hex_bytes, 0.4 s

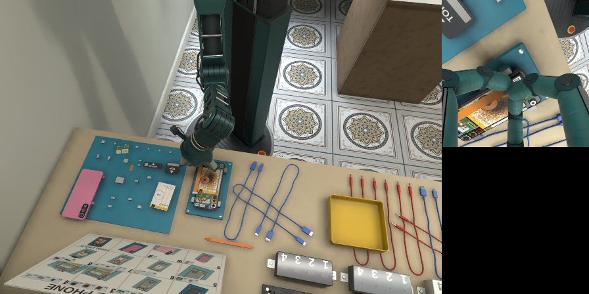R -72 809 395, 3 99 15, 94 -8 33, 4, tips 0 -15 136, -1 -1 131, -13 8 137. Base. Camera 860, -1 88 48, 100 1 0

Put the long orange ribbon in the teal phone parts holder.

9A14157D87FC7F2853FFF8007FF80D800800800800800800800800800
